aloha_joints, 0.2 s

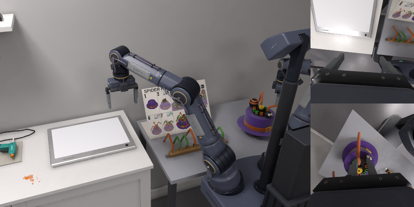R joints 32 -2 15 104 -20 73 128, 345 -372 241, 0 0 -100, -65 76 0, 26. L joints 13 15 -22 47 -11 107 -39, 380 520 403, 0 0 -100, 0 -100 0, 110. Torso joints 464. Base. Camera -728 816 1048, 80 -33 -50, -38 -93 0
[0.235, 0.268, -0.387, 0.815, -0.197, 1.872, -0.677, 1.00, 0.555, -0.031, 0.267, 1.808, -0.341, 1.275, 2.230, 0.24, 0.464, 0.000, 0.000, 0.000]

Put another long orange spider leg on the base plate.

[0.235, 0.269, -0.387, 0.814, -0.197, 1.872, -0.677, 1.00, 0.455, -0.001, 0.353, 1.847, -0.354, 1.279, 2.151, 0.26, 0.464, 0.000, 0.000, 0.000]
